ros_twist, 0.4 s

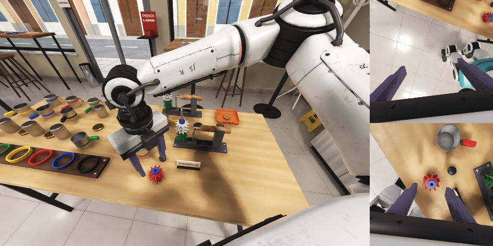R 374 5 952, 0 -1 -100, 47 -88 0, 69. L 255 360 1240, 0 0 -100, 0 -100 0, 128. Base. Head -19 42. Camera 149 -27 1309, 70 -24 -67, -32 -95 0

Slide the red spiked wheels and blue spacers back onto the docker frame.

right_twist: {linear: {x: 0.002, y: 0.001, z: -0.043}, angular: {x: 0.00, y: 0.00, z: 0.00}}
right_gripper: {position: 0.069}
left_twist: {linear: {x: 0.000, y: 0.000, z: 0.000}, angular: {x: 0.00, y: 0.00, z: 0.00}}
left_gripper: {position: 0.128}
cmd_vel: {linear: {x: 0.000, y: 0.000}, angular: {z: 0.000}}
head: {pan: 0.00, tilt: 0.00}
